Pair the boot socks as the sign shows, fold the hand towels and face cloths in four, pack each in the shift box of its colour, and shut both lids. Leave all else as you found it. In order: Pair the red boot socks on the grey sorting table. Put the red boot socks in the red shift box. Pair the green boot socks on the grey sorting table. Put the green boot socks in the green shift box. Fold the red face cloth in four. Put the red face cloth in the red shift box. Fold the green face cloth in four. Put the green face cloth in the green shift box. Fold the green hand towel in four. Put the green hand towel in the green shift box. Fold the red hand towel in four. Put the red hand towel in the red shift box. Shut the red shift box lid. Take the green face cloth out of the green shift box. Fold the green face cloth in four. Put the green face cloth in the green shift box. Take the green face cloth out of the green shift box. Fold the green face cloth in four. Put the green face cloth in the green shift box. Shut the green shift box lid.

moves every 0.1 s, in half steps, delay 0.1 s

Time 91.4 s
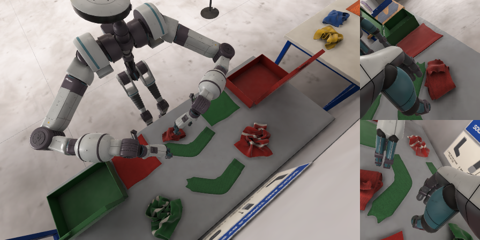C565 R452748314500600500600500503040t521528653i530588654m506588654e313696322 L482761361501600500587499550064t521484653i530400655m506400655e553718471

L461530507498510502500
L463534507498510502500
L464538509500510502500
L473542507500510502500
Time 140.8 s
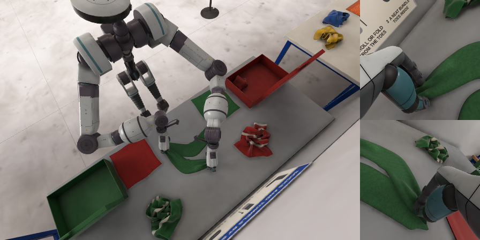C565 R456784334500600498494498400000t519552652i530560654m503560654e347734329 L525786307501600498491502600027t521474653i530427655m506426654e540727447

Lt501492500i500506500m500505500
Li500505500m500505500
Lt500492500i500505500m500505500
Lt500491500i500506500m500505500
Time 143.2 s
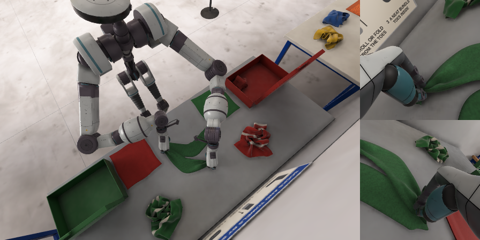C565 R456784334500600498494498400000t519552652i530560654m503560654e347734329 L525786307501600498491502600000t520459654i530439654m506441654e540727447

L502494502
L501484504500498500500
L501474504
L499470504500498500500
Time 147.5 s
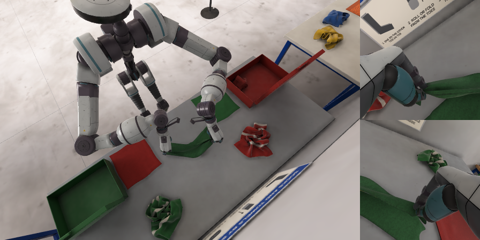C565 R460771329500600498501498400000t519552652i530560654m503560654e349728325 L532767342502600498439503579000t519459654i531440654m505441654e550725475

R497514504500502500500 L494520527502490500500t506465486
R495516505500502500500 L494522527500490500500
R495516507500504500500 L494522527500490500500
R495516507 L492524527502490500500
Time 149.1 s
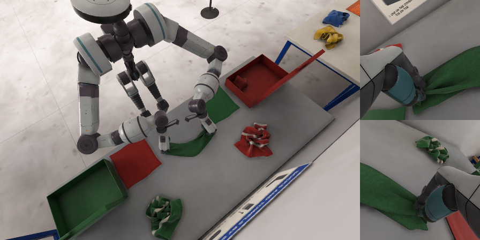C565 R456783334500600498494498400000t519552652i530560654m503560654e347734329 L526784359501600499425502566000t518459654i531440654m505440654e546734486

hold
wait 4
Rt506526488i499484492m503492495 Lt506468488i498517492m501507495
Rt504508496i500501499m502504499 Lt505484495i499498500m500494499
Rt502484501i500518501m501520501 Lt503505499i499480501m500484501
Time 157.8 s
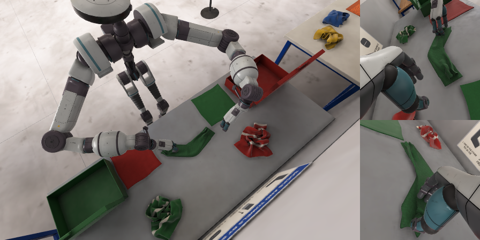C565 R457783333502600501600498498054t521521654i529596655m506596655e317708324 L554748361500600500567500575045t521475653i530409654m506409654e560703488

hold
R500500500
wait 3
R500502500
R500504500
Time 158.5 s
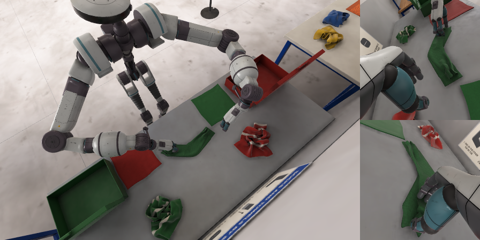C565 R457784333502600500600498499054t521521654i529596655m506596655e317708324 L554748361500600500567500575045t521475653i530409654m506409654e560703488

R500506500
R500506500
R500506500
hold
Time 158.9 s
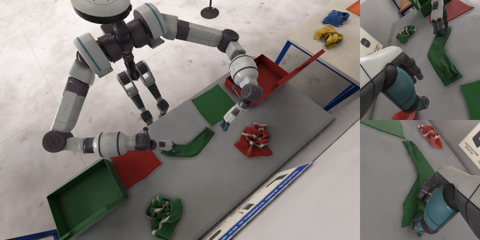C565 R457785333503600500600497499054t521521654i529596655m506595654e318709324 L554748361500600500567500575045t521475653i530409654m506409654e560703488

hold
R500506500 L500500500
Ri501500499m500501500
hold
Rt501500500
hold
Rt501503500i500499501m500500501
R502504500t500506500i500496501m500496501
R504506501
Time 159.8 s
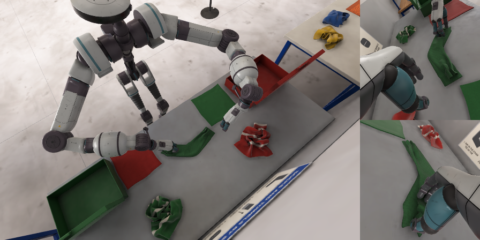C565 R457785333503600500600497499052t521522654i530595655m506594654e318709324 L554748362500600500567500575045t521475653i530409654m506409654e560703488

R506506501t500505500i500495500m500495500
R506506501t500505500i500494500m500495500
R506506499i500494500m500495500
R506506499t500505500i500494500
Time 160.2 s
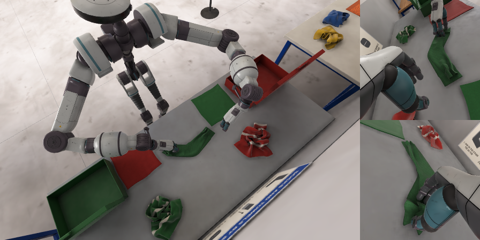C565 R459785333503600500600497499040t521528654i530588655m506589654e319710324 L554748362500600500567500575045t521475653i530409654m506409654e560703488

R506508501t500505500i500494500m500496501
R506506501t500506500i500494500m500496501
R504506501t500506500i500494500m500496501
R504508499t500506499i500493499m500495500
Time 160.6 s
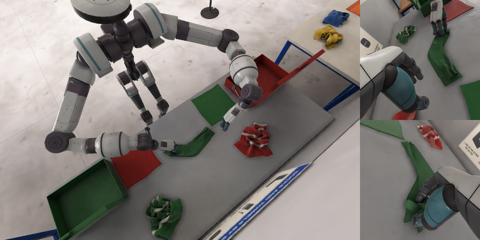C565 R460785333503600500600497499029t521533654i530582655m506583654e320710323 L554748362500600500567500575045t521475653i530409654m506409654e560703488

R506506499t500506499i500493499m500495500
R506506501t500506499i500493499m500495500
R506506501t500504500i500495500m500496500
R504506501t500503500i500496500m500496500
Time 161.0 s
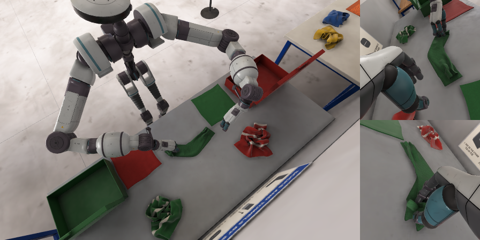C565 R462785333503600500600497499017t522539653i530575654m506577654e322711323 L554748362500600500567500575045t521475653i530409654m506409654e560703488

R504506501t500503500i500496500m500496500
R506506501t500504500i500495500m500496501
R506506499t500505500i500495500m500496501
R506506499t500505500i500495500m500496501
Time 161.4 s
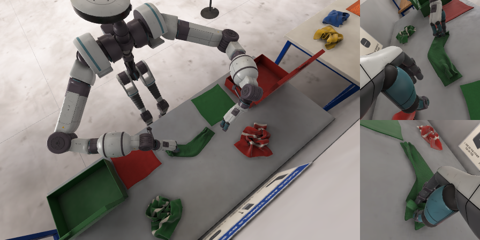C565 R463785333503600500600497499009t522541654i530570655m506572654e323711323 L554748362500600500567500575045t521475653i530409654m506409654e560703488

Rt500506500i500495500m500496500
Rt499507499i500495500m500496500
Rt499502499i500494500m500495500
Ri500493499m500500501
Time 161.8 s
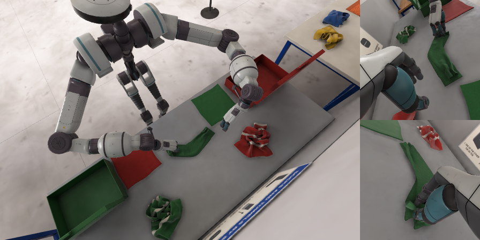C565 R464785333503600500600497499004t522543654i530566656m506569655e324711323 L554748362500600500567500575045t521475653i530409654m506409654e560703488

Rt501516495i499491496m500497498
R498508500t502529490i499485493m501493496
Rt504538485i499480490m501490495
hold
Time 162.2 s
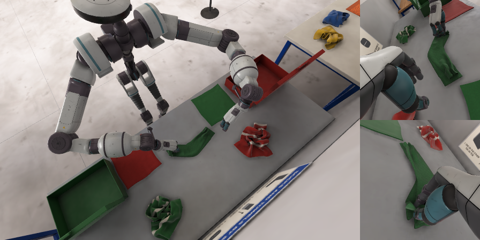C565 R464785333503600500600497499001t522545654i529565655m506568654e324711323 L554748362500600500567500575045t521475653i530409654m506409654e560703488

Ri499479490
hold
hold
R502500500499500504500
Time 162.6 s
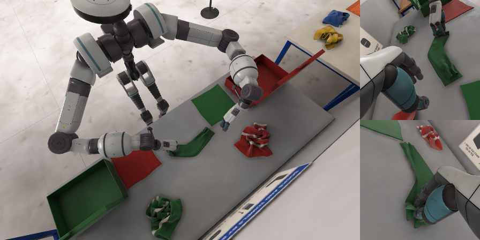C565 R464785333503600500600497499000t522545654i532564655m506568654e324711323 L554748362500600500567500575045t521475653i530409654m506409654e560703488

R504490501499500506500
R510480501499498510500
R516472500500498512500
R522470501500498512500
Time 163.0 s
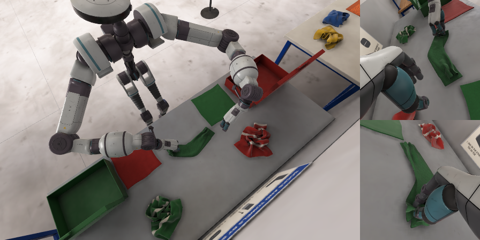C565 R465781333496600500600504500000t522546654i532564655m506567654e328710321 L554748361500600500567500575045t521475653i530409654m506409654e560703488

R522472501500498514500
R526474501500498514500
R526476501500498512500
R528478502500498512500
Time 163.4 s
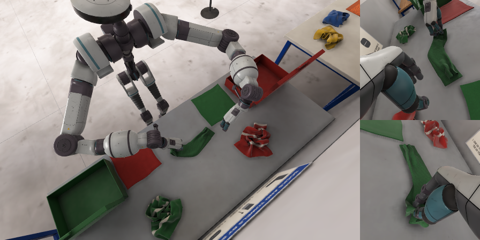C565 R470775333487599500599513501000t522545654i532564655m506567654e338708318 L554748361500600500567500575045t521475653i530409654m506409654e560703488

R530480502500498514500
R534484502500498514500
R534486502500500512500
R530490502498500512500e554488491
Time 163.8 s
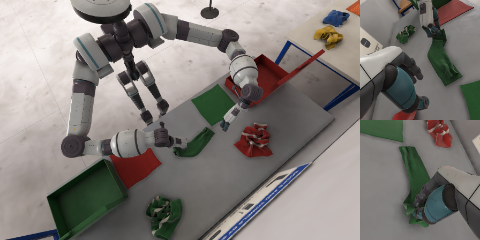C565 R477771334476597500597524502000t522545654i532564655m506567653e350707315 L554748361500600500567500575045t521475653i530409654m506409654e560703488

R526492501499498510500e547486492
R522494501499498508500
R514498500
R506500501500500502500
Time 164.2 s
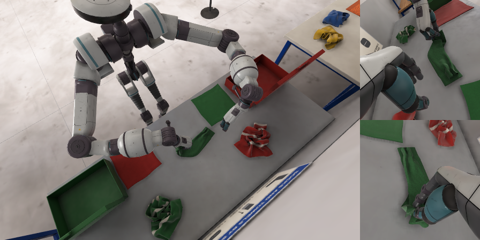C565 R481770334472596499596528503000t522545654i532564655m506567653e358705314 L554748361500600500567500575045t521475653i530409654m506409654e560703488

R502500500
hold
hold
R508498501502498502500
R518498502501498506500
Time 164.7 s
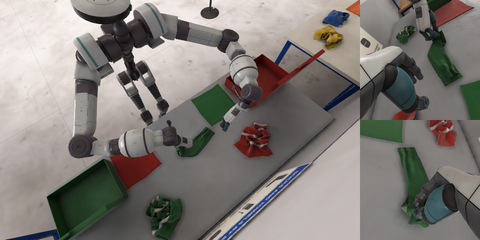C565 R481770334471596499596529503000t522545654i532564655m506567653e360705314 L554748361500600500567500575045t521475653i530409654m506409654e560703488

R530498504501498510500
R538500503500498514500
R540504503500498516500
R538510503498498514500
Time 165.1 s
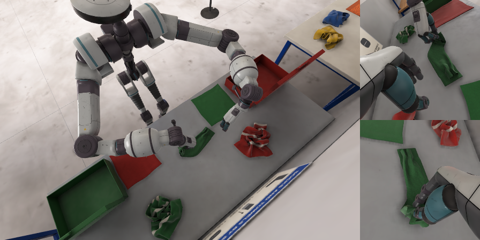C565 R487770334463593499593537505000t522545654i532564655m506567653e372704315 L554748361500600500567500575045t521475653i530409654m506409654e560703488

R536516503498498514500
R534520502498498516500
R530524502498498516500
R526528503498496514500
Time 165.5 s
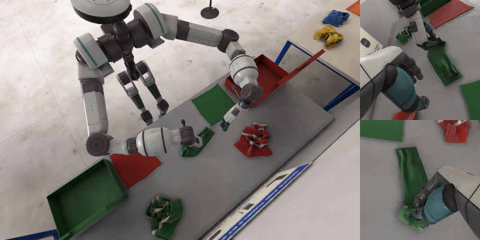C565 R494774335453588498588547505000t522545654i532563655m506567653e386704317 L554748361500600500567500575045t521475653i530409654m506409654e560703488

R522528501498496514500
R516526500498498512500
R510520501499500510500
R506514501499500506500e521496507
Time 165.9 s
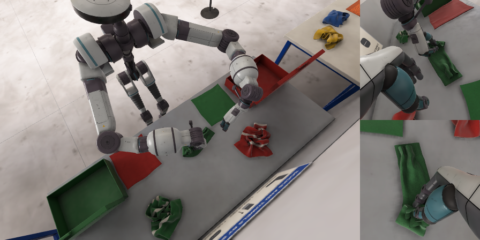C565 R498780335444583496582556506000t522545654i532563655m506567653e396706320 L554748361500600500567500575045t521475653i530409654m506409654e560703488

R502506500
hold
hold
hold
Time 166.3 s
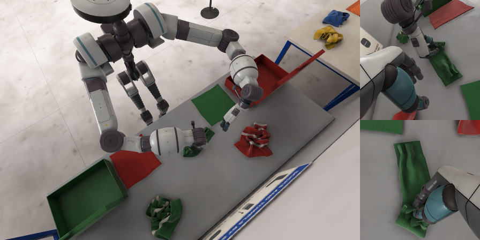C565 R498780335443582496582557506000t522545654i532563655m506567653e397705320 L554748361500600500567500575045t521475653i530409654m506409654e560703488

hold
R498500500i497481491
R496498499t502523491i497490495m500498498
R494496499t501503497i499507499m499509500
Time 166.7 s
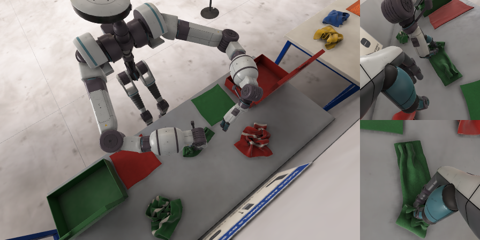C565 R498780335443582496582557506000t520546653i527565655m506567653e396705320 L554748361500600500567500575045t521475653i530409654m506409654e560703488

R494494499t502488500i503517501m500515501
R494496499t501484500i501517500m500516501
R494496499t500483501i501517500m500513501
R492496499t500493500i500507499m500505500
